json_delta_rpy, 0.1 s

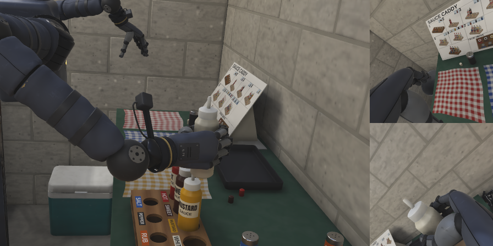R 379 -527 312, 56 83 -7, 83 -55 7, 40, tips 14 15 124, 22 71 125, 4 71 126, -13 72 122, -28 69 110. L 430 375 303, 0 0 -100, -94 -34 0, 96, tips 15 12 123, 21 -106 124, 4 -106 125, -13 -107 122, -28 -104 102. Base. Camera 33 -1267 605, 35 88 -33, 94 -34 9

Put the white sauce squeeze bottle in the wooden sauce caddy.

{"right": {"position": {"x": -1.4, "y": -3.3, "z": -17.9}, "grip": 0.26}}
